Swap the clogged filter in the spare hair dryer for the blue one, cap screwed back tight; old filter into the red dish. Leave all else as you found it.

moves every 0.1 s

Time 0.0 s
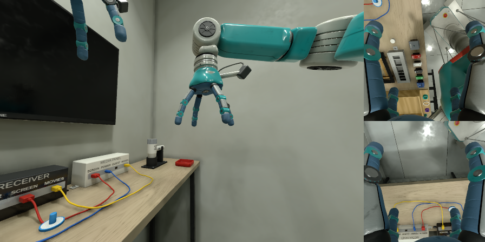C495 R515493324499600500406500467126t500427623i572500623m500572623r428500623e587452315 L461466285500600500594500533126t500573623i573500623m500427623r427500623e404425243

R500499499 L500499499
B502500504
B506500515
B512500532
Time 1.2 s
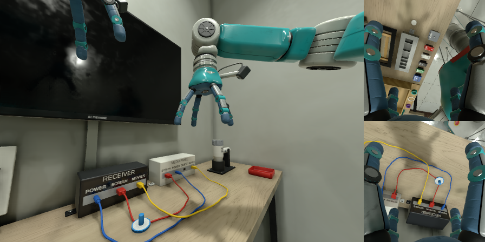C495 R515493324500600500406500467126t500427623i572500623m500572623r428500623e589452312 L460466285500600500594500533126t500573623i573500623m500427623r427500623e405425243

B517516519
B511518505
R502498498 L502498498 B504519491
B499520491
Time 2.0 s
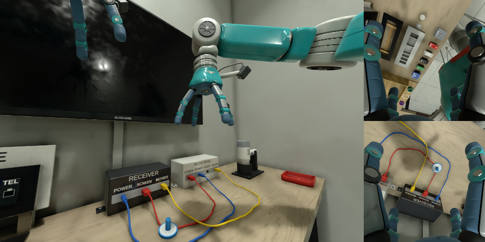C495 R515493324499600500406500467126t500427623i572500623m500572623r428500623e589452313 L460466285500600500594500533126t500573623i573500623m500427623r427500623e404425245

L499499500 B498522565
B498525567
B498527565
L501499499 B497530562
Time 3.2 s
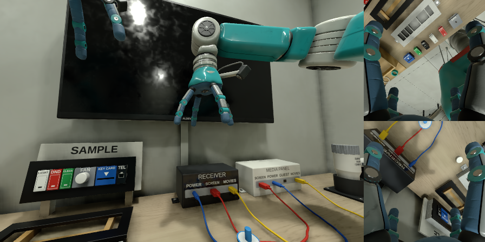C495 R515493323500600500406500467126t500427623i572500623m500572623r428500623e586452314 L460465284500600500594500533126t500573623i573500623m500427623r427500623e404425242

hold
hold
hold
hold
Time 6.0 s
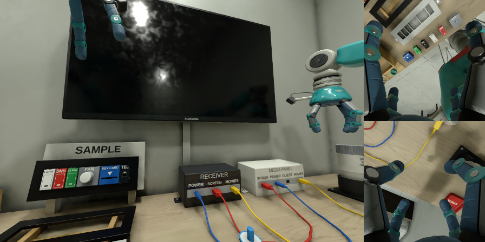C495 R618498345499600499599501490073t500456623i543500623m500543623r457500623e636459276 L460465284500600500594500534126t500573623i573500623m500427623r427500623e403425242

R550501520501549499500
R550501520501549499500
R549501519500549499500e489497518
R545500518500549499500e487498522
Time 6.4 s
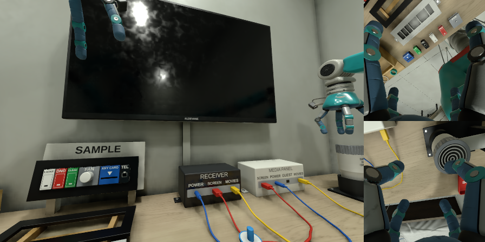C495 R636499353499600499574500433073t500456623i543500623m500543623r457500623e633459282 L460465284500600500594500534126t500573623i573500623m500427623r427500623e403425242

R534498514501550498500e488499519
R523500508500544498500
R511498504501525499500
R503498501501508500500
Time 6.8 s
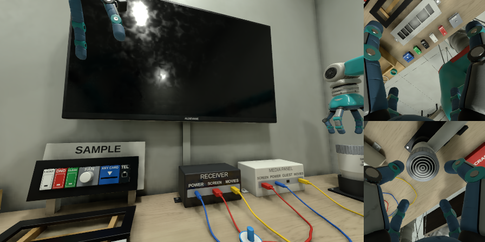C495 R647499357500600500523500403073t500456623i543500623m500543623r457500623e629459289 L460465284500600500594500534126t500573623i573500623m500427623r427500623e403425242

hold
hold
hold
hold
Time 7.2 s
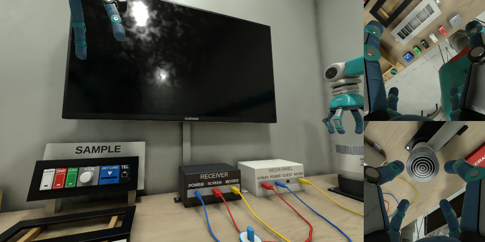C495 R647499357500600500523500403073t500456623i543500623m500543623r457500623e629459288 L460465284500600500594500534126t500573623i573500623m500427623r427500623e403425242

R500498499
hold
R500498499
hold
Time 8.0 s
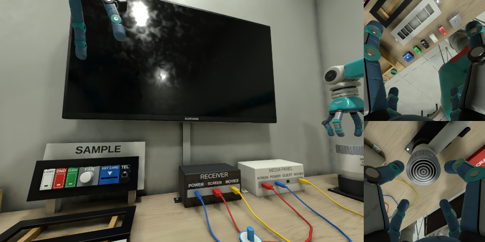C495 R647502358500600500523500403073t500456623i543500623m500543623r457500623e629460289 L460465284500600500594500534126t500573623i573500623m500427623r427500623e403425242

R502526504t500504500i496500500m500496500r504500500
R501525503t500505500i495500500m500495500r505500500
R501520501t500505500i495500500m500495500r505500500
R501513499t500505500i495500500m500495500r505500500
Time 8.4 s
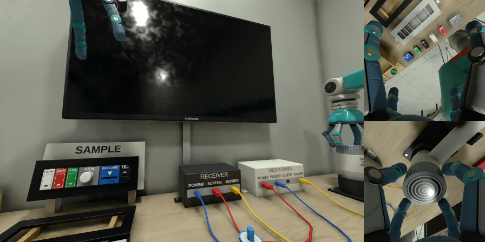C495 R648513360500600500523500403064t500461623i539500623m500539623r461500623e629463289 L460465284500600500594500534126t500573623i573500623m500427623r427500623e403425242

R501507499500500499500t500505500i495500500m500495500r505500500
R500502499t500505500i495500500m500495500r505500500
Rt500506500i495500500m500495500r505500500
Rt500501500i498500500m500495500r505500500
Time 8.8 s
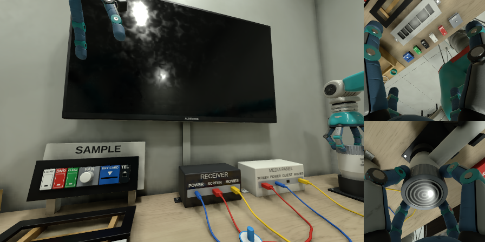C495 R648514360501600500523500403056t500465624i535500623m500535623r465500623e630463289 L460465284500600500594500534126t500573623i573500623m500427623r427500623e403425242

Rt500505498i494500498m500494498r506500498
Rt500512496i484500495m500484495r516500495
R500499499500498500500t500519494i475500491m500476491r524500491
R500499499500492501500t500519494i474500491m500475491r525500491
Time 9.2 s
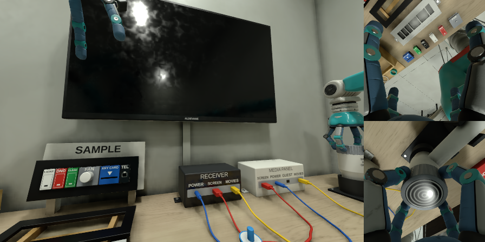C495 R648514359501600500526500403053t500467623i533500623m500533623r467500623e630463289 L460465284500600500594500534126t500573623i573500623m500427623r427500623e403425242

R500498500500474501500i475500491r525500491
R500498500499456500500
R500498500499448500500
R500498499500446501500
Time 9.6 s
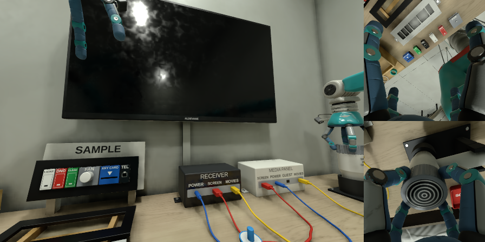C495 R648514360500600500577499436053t500467623i533500623m500533623r467500623e630464289 L460465284500600500594500534126t500573623i573500623m500427623r427500623e403425242

R500498499500445501500
R500498499500445501500
R500498499499446500500e499498501
R500498499499446500500
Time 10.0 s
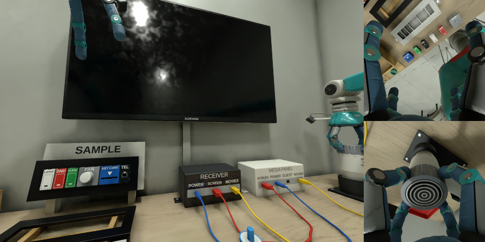C495 R648514360501600500599499511053t500467623i533500623m500533623r467500623e630464289 L460466284500600500594500534126t500573623i573500623m500427623r427500623e403426242

R500498499499446501500
R500498499499446501500
R500498499500446501500
R500498499500446500500
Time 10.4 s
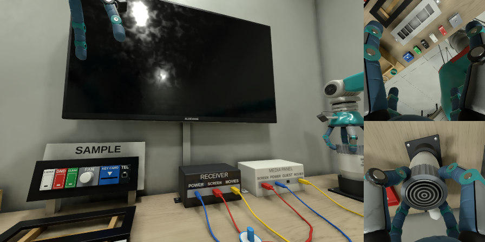C495 R648514360500600500561500579053t500467623i533500623m500533623r467500623e630465289 L460466284500600500594500534126t500573623i573500623m500427623r427500623e403425242

R500498499500446500500
R500498499499446500500
R500498499499445500500e499499502
R500498500499445501500
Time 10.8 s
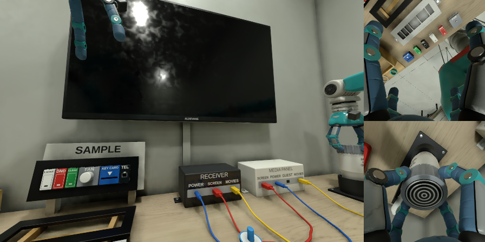C495 R648514360500600500485500599053t500467623i533500623m500533623r467500623e630465289 L460466284500600500594500534126t500573623i573500623m500427623r427500623e403425242

R500498500499446501500
R500498499500446500500
R500498499500446500500
R501498499500446500500
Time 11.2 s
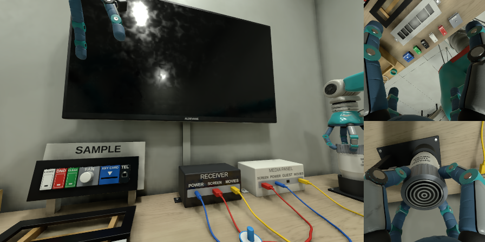C495 R648514360500600500419500559053t500467623i533500623m500533623r467500623e630465289 L460465284500600500594500534126t500573623i573500623m500427623r427500623e403425242

R500498499499446500500e499498501
R500498499499445500500
R500498500500445500500
R500498499500446501500
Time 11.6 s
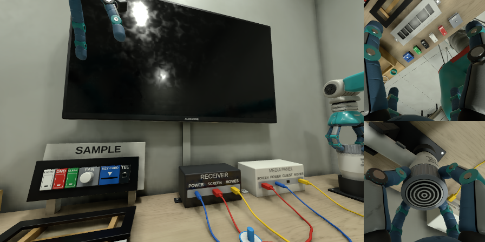C495 R648514360500600500400500492053t500467623i533500623m500533623r467500623e630465289 L460466284500600500594500534126t500573623i573500623m500427623r427500623e403426242

R500498499500446500500
R500498500500445500500
R500498500499446500500
R500498500499450501500t500514496i481500494m500481494r519500494e498499501
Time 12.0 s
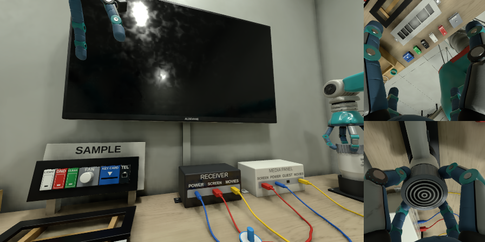C495 R648514360500600499444500417053t500467623i533500623m500533623r467500623e630466290 L460466284500600500594500534126t500573623i573500623m500427623r427500623e403426242

R500498499500466501500t500505499i493500499m500493499r507500499
R500498499501484500500t500499500i501500500m500501500r499500500
R500498499500497500500t500498500i502500500m500502500r498500500
R500498500500506500500t500497500i503500500m500503500r497500500
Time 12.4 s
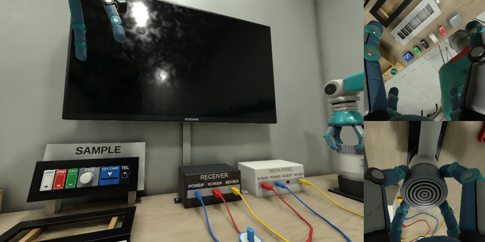C495 R648514360500600499462499408058t500464623i536500623m500536623r464500623e630466289 L460466284500600500594500534126t500573623i573500623m500427623r427500623e403426242

R500499500500526500500t500496500i503500500m500504500r496500500
R500499499501545499500t500494500i506500500m500506500r494500500
R500499499501554499500i505500500
R501498499500555499500m500503500
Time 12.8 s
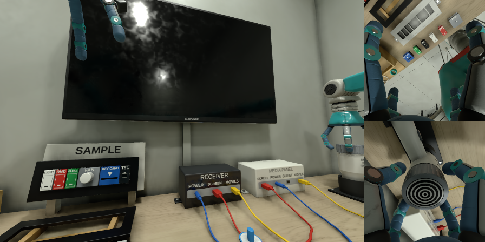C495 R647514360500600500420500441068t500459623i540500623m500540623r460500623e630466289 L460466284500600500594500534126t500573623i573500623m500427623r427500623e403426242

R501498499500555500500
R500499499500556500500e498497500
R500499499501556499500
R500498500501555499500
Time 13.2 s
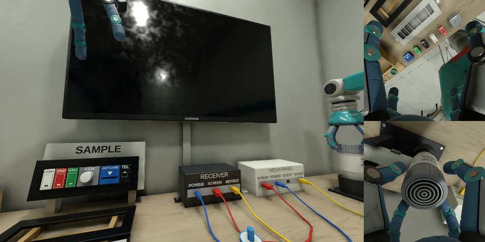C495 R648513360501600500404501528069t500458623i542500623m500541623r459500623e630465289 L460465284500600500594500534126t500573623i573500623m500427623r427500623e403426242

R500499499500555500500
R501499499500556500500
R500499499500556499500
R500498499501556499500
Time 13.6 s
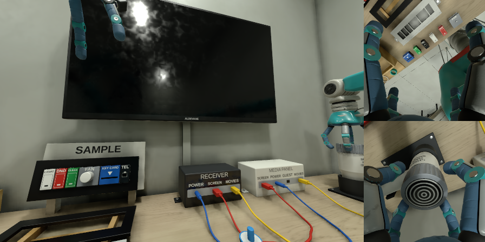C495 R648513360500600499447501585069t500458623i542500623m500541623r459500623e630465289 L460465284500600500594500534126t500573623i573500623m500427623r427500623e403425242

R500498500501555499500
R501499499501555500500e499496501
R500499499500556500500
R500498499501556500500
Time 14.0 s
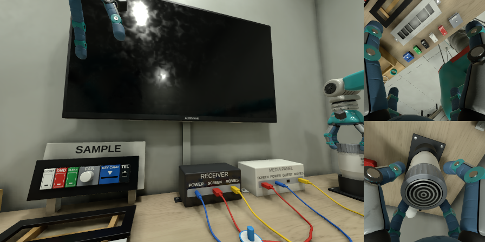C495 R648513360500600500535500594069t500458623i542500623m500541623r459500623e630464289 L460465284500600500594500534126t500573623i573500623m500427623r427500623e404425242

R500499499500555499500
R501499499500555499500
R500499500501555499500
R500499500501556500500
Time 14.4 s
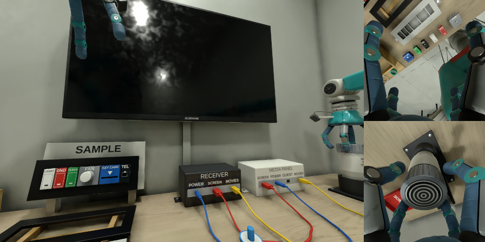C495 R648513360501600500588500548069t500458623i542500623m500541623r459500623e630464289 L460465284500600500594500534126t500573623i573500623m500427623r427500623e404425242

R500498499501556500500
R500498499500556500500
R501499499500555499500e499497500
R500499500500555499500
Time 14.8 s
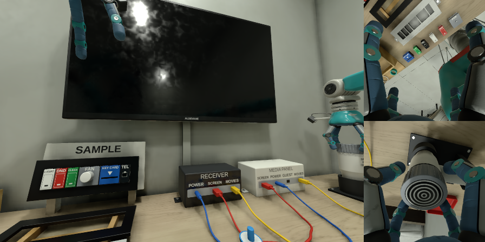C495 R648513360500600499591499459069t500458623i542500623m500541623r459500623e630464289 L460465284500600500594500533126t500573623i573500623m500427623r427500623e403426242

R500498500501556499500
R500499499501556499500t500504500i496500500m500496500r504500500
R500499499501556500500t500505500i495500500m500495500r505500500
R500499499500552500500t500505500i495500500m500495500r505500500
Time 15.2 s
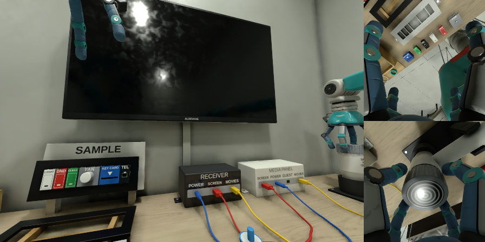C495 R648513360500600500532500405062t500462623i538500623m500538623r462500623e630464289 L460466284500600500594500534126t500573623i573500623m500427623r427500623e403425242

R501498499500535500500t500505500i495500500m500495500r505500500
R500498499500516499500t500505500i495500500m500495500r505500500
Rt500505500i495500500m500495500r505500500
R500499500500501500500t500501500i495500500m500499500r501500500
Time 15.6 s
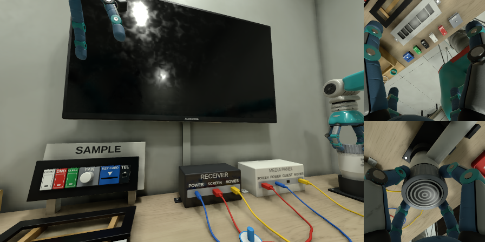C495 R648513360501600500510500400055t500466624i535500623m500535624r465500623e630464289 L460466284500600500594500534126t500573623i573500623m500427623r427500623e403425242

Rt500507498i491500498m500491498r509500498
Rt500513496i482500494m500481494r519500494
R500499499t500519493i474500490m500473489r527500490
R500499499500498500500i475500490m500474490
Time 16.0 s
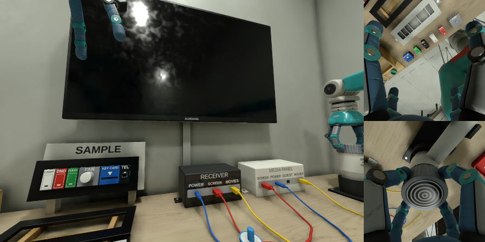C495 R648513360500600499510499400052t500467623i533500623m500533623r467500623e630464290 L460466284500600500594500534126t500573623i573500623m500427623r427500623e403425242

R500498499500492500500r525500490
R500498499500474500500t500517494
R500498499500455501500e499497500
R500498499500446501500
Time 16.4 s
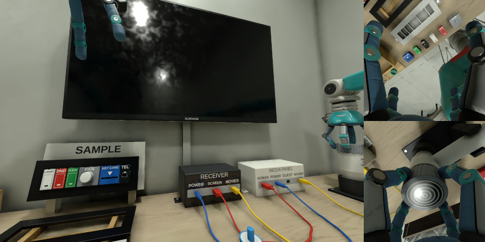C495 R648513360500600500553500416052t500468623i533500623m500533623r467500623e630463289 L460465284500600500594500534126t500573623i573500623m500427623r427500623e403425242

R500498500500444501500
R501498499500444501500
R500498499500444500500
R500498499500444500500
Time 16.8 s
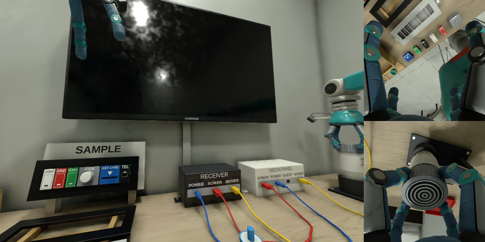C495 R648513360500600500598500482052t500468623i533500623m500533623r467500623e630464289 L460465284500600500594500534126t500573623i573500623m500427623r427500623e403425242

R500498499499444501500
R500498499499444501500
R500498500500444500500
R500498499500444500500e500498500
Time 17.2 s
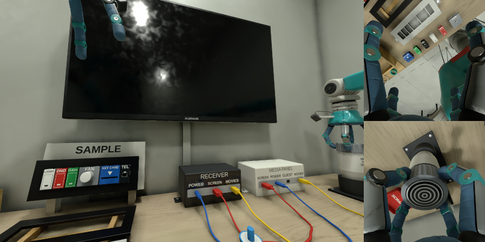C495 R648513360500600500580500560052t500468623i533500623m500533623r467500623e630464289 L460465284500600500594500534126t500573623i573500623m500427623r427500623e403425242

R500498499499444501500
R500498500499444501500
R500498500500444500500
R500498499500444500500
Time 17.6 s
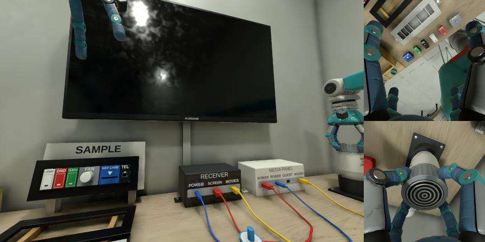C495 R648513360500600500510500599052t500468623i533500623m500533623r467500623e630464289 L460465284500600500594500534126t500573623i573500623m500427623r427500623e403425242

R500498499499444500500
R500498499499444500500
R500497499499444501500e498497501
R501498499499444501500
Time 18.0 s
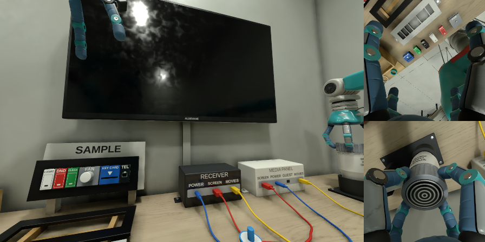C495 R648513360500600499434500575052t500468623i533500623m500533623r467500623e630464289 L460465284500600500594500534126t500573623i573500623m500427623r427500623e403425242

R500498500500444500500
R500497499500444500500
R500497499500444501500
R500498499500444501500
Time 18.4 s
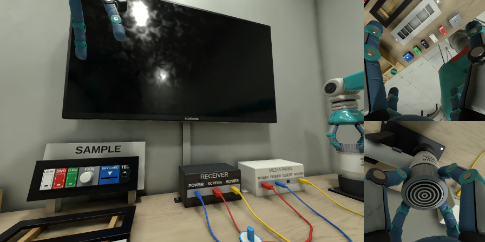C495 R648513360500600500400500502052t500468623i533500623m500533623r467500623e630465289 L460465284500600500594500534126t500573623i573500623m500427623r427500623e403425242

R500497499500444500500
R500497499500445500500
R500497499500445500500
R500497499500444500500e500498500
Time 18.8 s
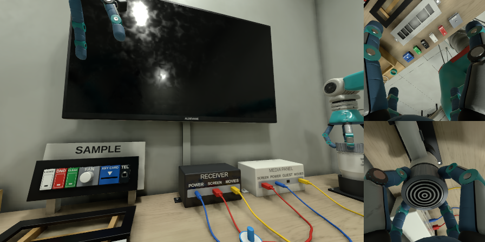C495 R648512360500600500424500436052t500468623i533500623m500533623r467500623e630465289 L460465284500600500594500534126t500573623i573500623m500427623r427500623e403425242

R500497499500447500500t500513496i481500494m500481494r519500494
R500497500500464500500t500504499i493500499m500493499r507500499
R500498499500484500500t500499500i501500500m500501500r499500500
R500498499500497500500t500498500i502500500m500502500r498500500
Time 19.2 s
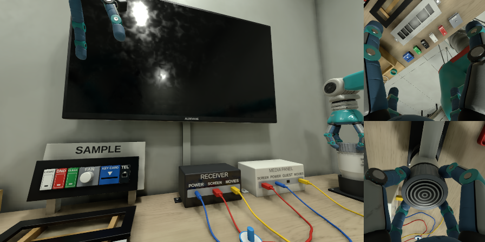C495 R648512360500600500467500405056t500466623i535500623m500535623r465500623e630465289 L460466284500600500594500534126t500573623i573500623m500427623r427500623e403425242

R500498499500506500500t500497500i503500500m500503500r497500500
R500498500500523500500t500496500i503500500m500504500r496500500
R500499500500539500500t500494500i506500500m500506500r494500500
R500499499500546499500
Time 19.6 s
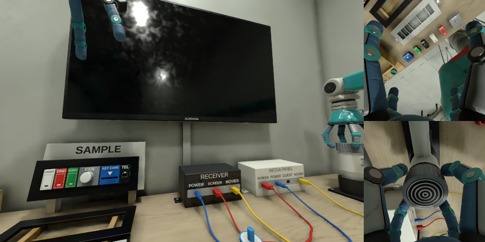C495 R648512360500600499433500426065t500461623i539500623m500540623r461500623e630465290 L460466284500600500594500534126t500573623i573500623m500427623r427500623e403425242

R500499499500547499500m500503500
R500498499501547499500
R501499499501548500500t500499500e500497499
R501499499500548500500
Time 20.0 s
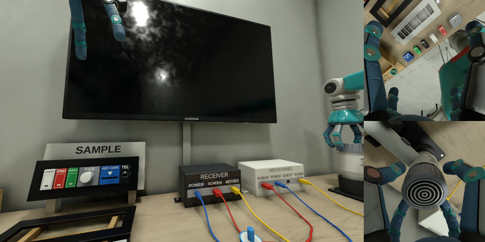C495 R648512360500600500403500477069t500459623i541500623m500541623r459500623e630465289 L460466284500600500594500534126t500573623i573500623m500427623r427500623e403425242

R500498500500547500500t500504500i496500500m500496500r504500500
R500499499500547499500t500505500i495500500m500495500r505500500
R500499499501544499500t500505500i495500500m500495500r505500500
R500498499501530500500t500505500i495500500m500495500r505500500
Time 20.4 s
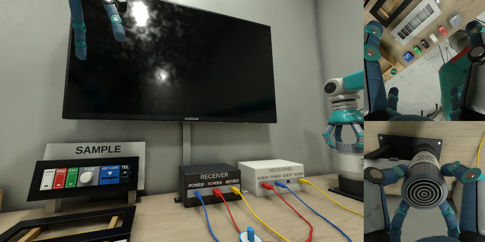C495 R648512360500600500413500549060t500463623i537500623m500537623r463500623e630465289 L460466284500600500594500534126t500573623i573500623m500427623r427500623e403425242

R500498499500514500500t500505500i495500500m500495500r505500500
R500499499500502500500t500505500i495500500m500495500r505500500
R500499500500493500500t500499500i499500500m500498500r502500500
R500499500500475500500t500507498i490500497m500490497r510500497
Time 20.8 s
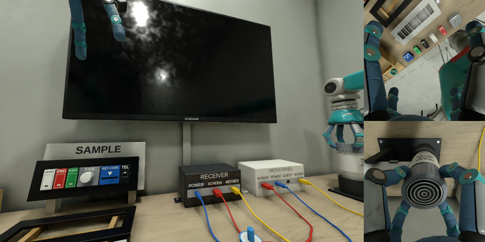C495 R648512360500600500414500551055t500465624i535500624m500535624r466500624e630465289 L460466284500600500594500534126t500573623i573500623m500427623r427500623e403426242

R500499500499457500500t500514496i480500494m500481494r519500494
R501498499499447501500t500519493i473500490m500475490r526500490e498498501
R500498499500446501500i474500490
R500498499500446501500
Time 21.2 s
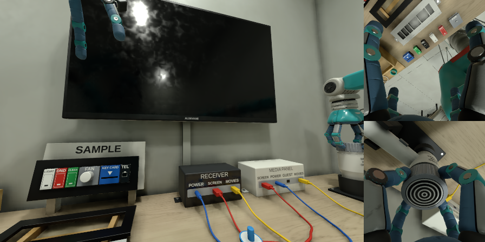C495 R648512360500600500404500474052t500467623i533500623m500533623r467500623e630464289 L460465284500600500594500534126t500573623i573500623m500427623r427500623e403425242

R500498499500446501500
R500498500500446500500t500517494
R500498499500449500500
R500496499500468500500
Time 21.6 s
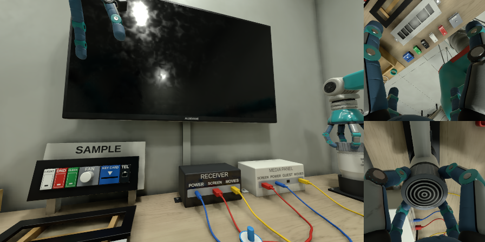C495 R648512360500600500447500415052t500467623i533500623m500533623r467500623e630465289 L460465284500600500594500534126t500573623i573500623m500427623r427500623e403425242

R501495499500488500500
R500494500
R500495500
hold
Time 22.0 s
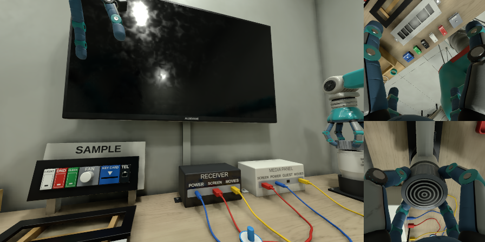C495 R648510360501600500451500413052t500467623i533500623m500533623r467500623e630465290 L460465284500600500594500534126t500573623i573500623m500427623r427500623e403425242

R500498499
hold
hold
hold
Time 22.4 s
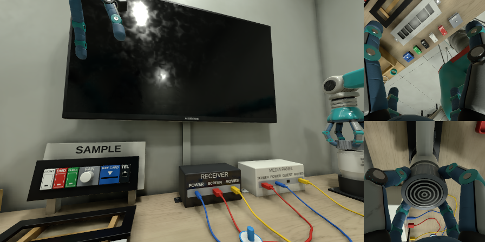C495 R647510360501600500451500413052t500467623i533500623m500533623r467500623e630465290 L460465284500600500594500534126t500573623i573500623m500427623r427500623e403425242

hold
R501499499
hold
R501499498
